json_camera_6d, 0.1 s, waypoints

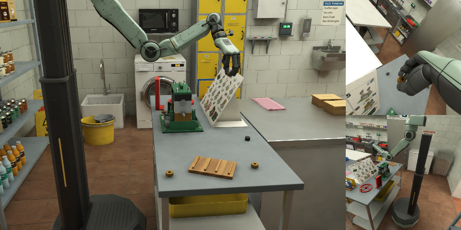R 276 -208 1499, 1 94 33, 44 29 -85, 20, tips 19 35 149, 31 73 150, 8 74 150, -13 52 68. Base. Camera 1460, 0 -94 -33
{"arm": {"position": [0.276, -0.208, 1.499], "rotation": [0.896, -0.153, 0.417, 0.444, 0.295, -0.846], "gripper": 0.020, "thumb": [0.019, 0.035, 0.149], "index": [0.031, 0.073, 0.150], "middle": [0.008, 0.074, 0.150], "ring": [-0.013, 0.052, 0.068]}, "base": [0.000, 0.000, 0.000]}

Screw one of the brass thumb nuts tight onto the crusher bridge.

{"arm": {"position": [0.276, -0.208, 1.499], "rotation": [0.891, -0.152, 0.428, 0.454, 0.300, -0.839], "gripper": 0.005, "thumb": [0.020, 0.048, 0.146], "index": [0.030, 0.066, 0.148], "middle": [0.008, 0.068, 0.148], "ring": [-0.013, 0.052, 0.068]}, "base": [-0.064, 0.000, 0.001]}
